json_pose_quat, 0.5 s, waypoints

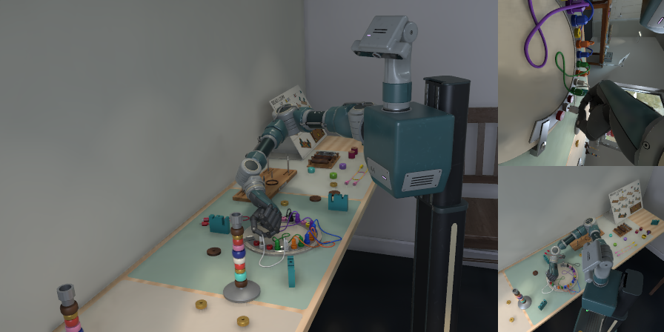R 425 -62 45, 47 59 -65, -79 62 -1, 0, tips 15 41 106, 20 49 107, 7 45 63, -10 43 56, -22 42 51. Base. Camera 679 1215 699, -17 -93 -32, -98 20 -6
{"arm": {"position": [0.425, -0.062, 0.045], "rotation": [0.376, -0.400, 0.817, 0.177], "gripper": 0.000, "thumb": [0.015, 0.041, 0.106], "index": [0.020, 0.049, 0.107], "middle": [0.007, 0.045, 0.063], "ring": [-0.010, 0.043, 0.056], "little": [-0.022, 0.042, 0.051]}, "base": [0.000, 0.000, 0.000]}

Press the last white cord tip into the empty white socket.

{"arm": {"position": [0.423, -0.063, 0.027], "rotation": [0.372, -0.400, 0.819, 0.177], "gripper": 0.001, "thumb": [0.022, 0.065, 0.087], "index": [0.025, 0.027, 0.088], "middle": [0.007, 0.045, 0.064]}}
